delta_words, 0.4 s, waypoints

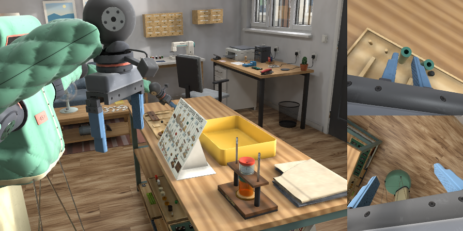R -110 222 567, 0 100 0, -45 0 -89, 110. L -32 661 2168, 56 73 39, 57 0 -82, 27. Base. Camera 742, -1 32 95, 100 5 0

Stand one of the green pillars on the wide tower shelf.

R right 0 tipaway 0 L right 16 down 23 away 12 tipaway 0 B500500500
